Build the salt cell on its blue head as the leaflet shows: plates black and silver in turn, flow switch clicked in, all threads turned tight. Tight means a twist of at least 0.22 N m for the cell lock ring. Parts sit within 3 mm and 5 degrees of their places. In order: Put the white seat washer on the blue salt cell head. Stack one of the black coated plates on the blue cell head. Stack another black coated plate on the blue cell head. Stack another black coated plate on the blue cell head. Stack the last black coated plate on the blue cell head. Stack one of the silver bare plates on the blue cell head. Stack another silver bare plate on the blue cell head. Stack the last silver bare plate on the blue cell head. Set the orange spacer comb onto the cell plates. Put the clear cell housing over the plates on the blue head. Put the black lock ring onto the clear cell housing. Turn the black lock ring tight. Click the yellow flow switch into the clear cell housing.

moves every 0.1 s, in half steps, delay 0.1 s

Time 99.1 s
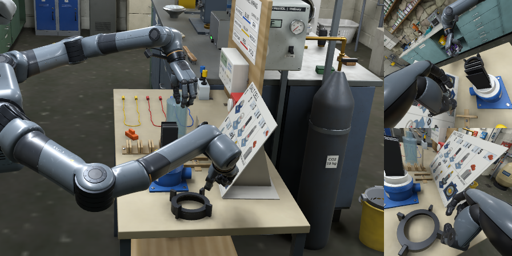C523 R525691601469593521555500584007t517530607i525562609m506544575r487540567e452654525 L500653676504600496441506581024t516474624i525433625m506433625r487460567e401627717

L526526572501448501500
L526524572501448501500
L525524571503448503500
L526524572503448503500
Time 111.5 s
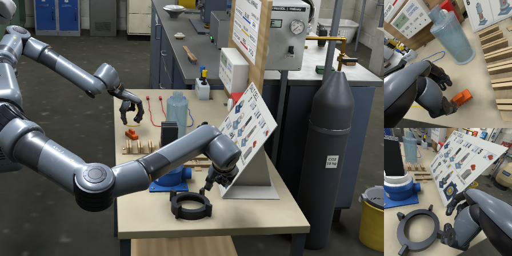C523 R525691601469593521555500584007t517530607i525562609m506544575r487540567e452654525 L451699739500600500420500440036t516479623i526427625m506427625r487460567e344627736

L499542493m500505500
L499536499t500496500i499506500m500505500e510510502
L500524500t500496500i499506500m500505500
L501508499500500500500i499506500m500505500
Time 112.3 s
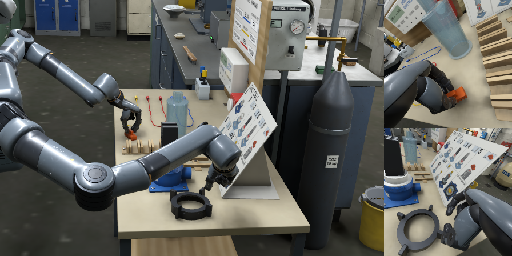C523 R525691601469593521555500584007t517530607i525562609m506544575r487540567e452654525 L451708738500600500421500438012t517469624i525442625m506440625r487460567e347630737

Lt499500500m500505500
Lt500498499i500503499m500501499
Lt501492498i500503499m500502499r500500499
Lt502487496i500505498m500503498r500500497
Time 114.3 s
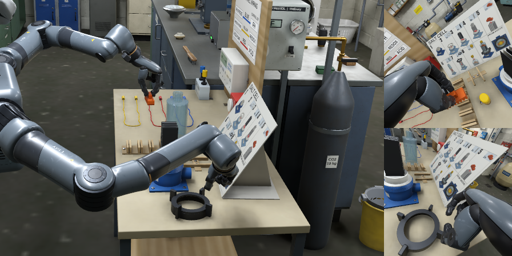C523 R525691601469593521555500584007t517530607i525562609m506544575r487540567e452654525 L473653692503600501405503469007t517467623i524444625m506443624r487458557e369619733

L554486386500514497500
L552484390500514497500
L548480397500514497500e576490451
L541488410500512497500
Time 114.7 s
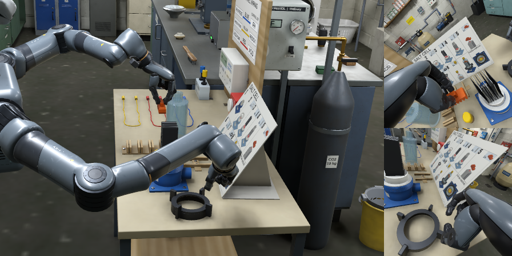C523 R525691601469593521555500584007t517530607i525562609m506544575r487540567e452654525 L485650668504600501402504479007t517467623i524444625m506443624r487458557e389620725

L532500427499510499500
L522516451499506499500
L514526472
L506520486
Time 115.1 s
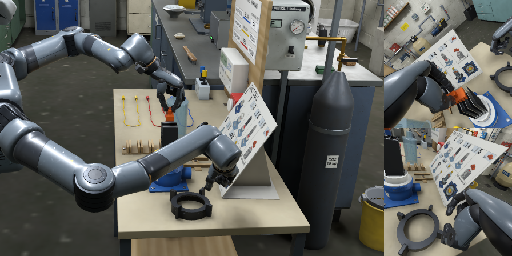C523 R525691601469593521555500584007t517530607i525562609m506544575r487540567e452654525 L491652654505600501401505485007t517467623i524444625m506443624r487458557e401619716

L500508497
hold
hold
L494500500493500490500
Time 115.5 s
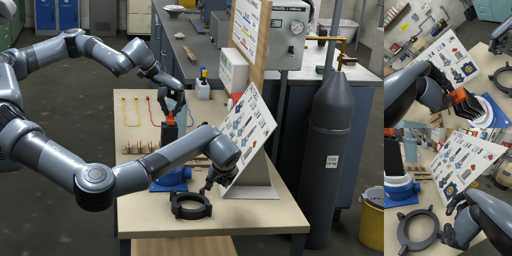C523 R525691601469593521555500584007t517530607i525562609m506544575r487540567e452654525 L492653654505600500401505485007t517467623i524444625m506443624r487458557e402620715

L489502497487498481500
L487504498487498481500
L490504498490498487500
L496508499
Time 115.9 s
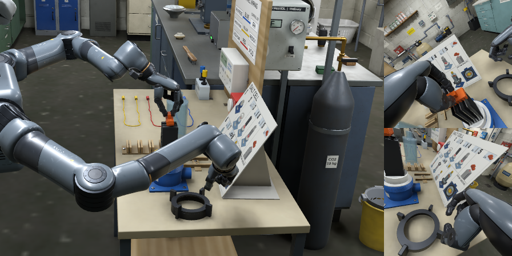C523 R525691601469593521555500584007t517530607i525562609m506544575r487540567e452654525 L490654653516598493403515483007t517468623i524444625m506443624r487458557e398623719

L499510499
L500512500
L500512500
L499512501
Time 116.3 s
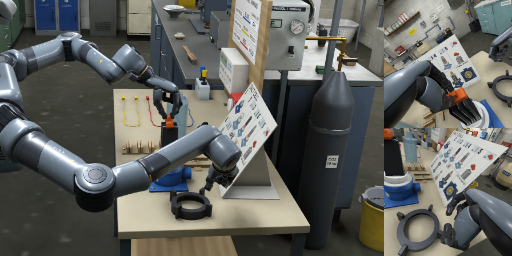C523 R525691601469593521555500584007t517530607i525562609m506544575r487540567e452654525 L490656653517598492403516483007t517468623i524444625m506443624r487458557e397625721

L499512501
L500508500
hold
hold
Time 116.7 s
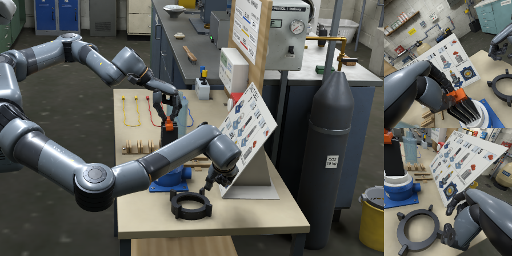C523 R525691601469593521555500584007t517530607i525562609m506544575r487540567e452654525 L490658653517598492403516483007t517467623i524444625m506443624r487458557e397626721

hold
L500500500t501494499i500504499m500502500
L500498500t500501500i500501500m500501500
Li500499500m500499500
L500498500t500502500i500499500m500498500
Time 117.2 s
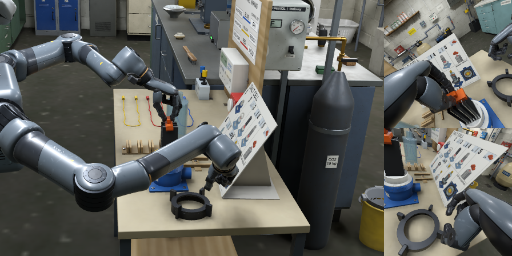C523 R525691601469593521555500584007t517530607i525562609m506544575r487540567e452654525 L490658653517598492403516483009t517468624i524443626m506442625r487458557e397626721

Lt500501500i500498500m500497500
Lt500502500i500497500m500497500
Lt500507500i501488500m500492500r500501503
Lt500506500i501490499m500492500r500501505
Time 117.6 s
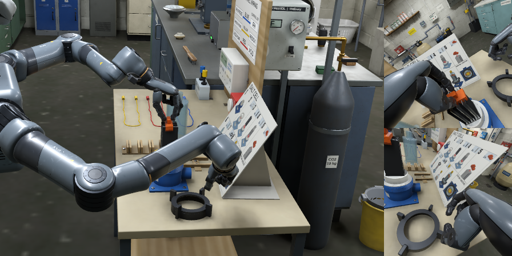C523 R525691601469593521555500584007t517530607i525562609m506544575r487540567e452654525 L490658653517598492403516483015t517471624i525441625m506439625r487458557e397626721

Lt500503500r500501505
Lr500501506
L497500500t500494500i500504500m500503500r500501505
L494502500t500493500m500505500
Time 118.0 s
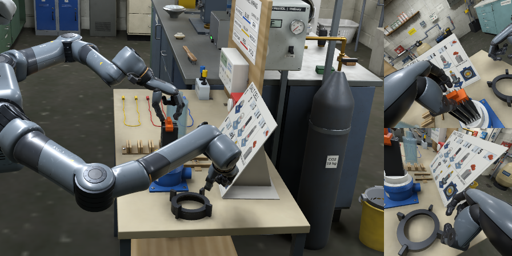C523 R525691601469593521555500584007t517530607i525562609m506544575r487540567e452654525 L490658653517598492403516483027t517475624i525432624m506432625r487460564e397626721

L490502498t500494500i500505500m500505500
Lt500495500i500505500m500505500
Lt500495500i500505500m500505500
Lt500495500i500505500m500505500
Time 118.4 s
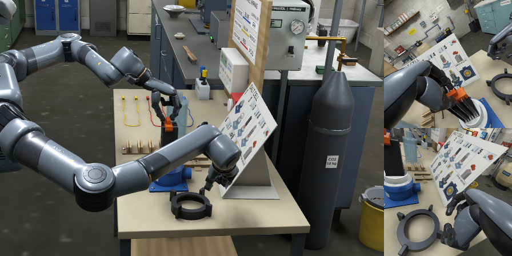C523 R525691601469593521555500584007t517530607i525562609m506544575r487540567e452654525 L489658653517598492403516483014t517468624i525437625m506437625r487460566e397626721

Lt500495500i499505500m500505500
Lt500497499i500501499m500501499
Lt501492497i500503498m500503498r500500499
Lt501488496i500505498m500505497r500500497
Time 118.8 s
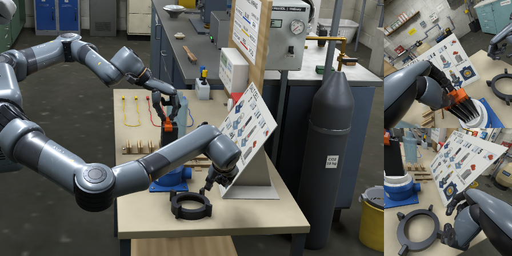C523 R525691601469593521555500584007t517530607i525562609m506544575r487540567e452654525 L489658653517598492403516483009t517466624i525440625m506440625r487460566e397626721

Lt501488496
Li499506498r500500497
Lm500506497r500500497
Lr500500497
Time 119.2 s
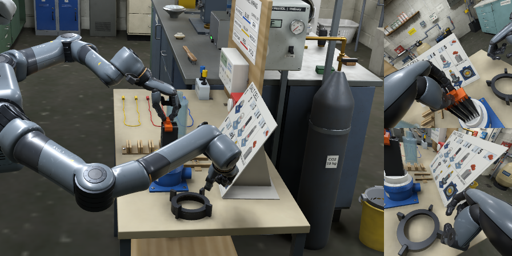C523 R525691601469593521555500584007t517530607i525562609m506544575r487540567e452654525 L489658653517598492403516483007t517465623i525441624m506441625r487460563e397626721

L501498501r500500497
L504498501
L506498500m500505498r500499497
L506500500
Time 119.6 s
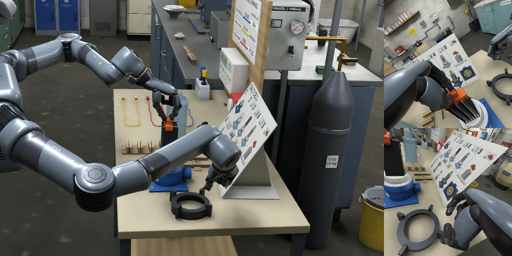C523 R525691601469593521555500584007t517530607i525562609m506544575r487540567e452654525 L490658653517598492403516483007t517465623i525441624m506441624r487460560e397626721

hold
Lr500499499
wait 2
Lt501494498i500503499m500503499
Lt501500500i500501500m500501500
Lt500501500i500499500m500499500
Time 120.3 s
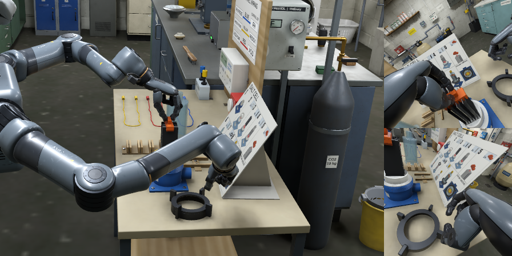C523 R525691601469593521555500584007t517530607i525562609m506544575r487540567e452654525 L490658653517598492403516483008t517465623i525441624m506441624r487458557e397626721

Lt500501500i500498500m500498500
Lt500502500i500497500m500497500
Lt500502500i500497500m500497500
Lt500508500i501493500m500493500r500501504
